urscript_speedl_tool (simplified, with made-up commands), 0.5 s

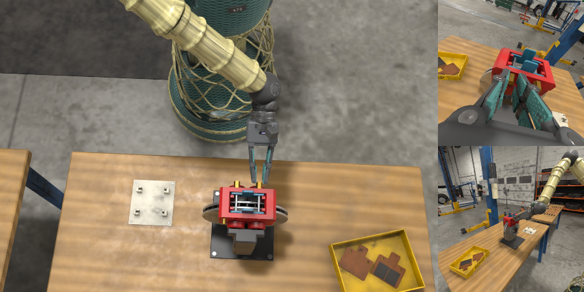R 102 1137 359, -4 52 -86, -100 0 5, 17. Base. Camera 1435, -1 93 36, 100 1 0

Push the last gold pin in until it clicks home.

speedl(in_tool([-0.036, 0.032, -0.132, 0.00, 0.01, 0.00]), a=5)
rq_move(111)
set_base([0.000, 0.000, 0.000])
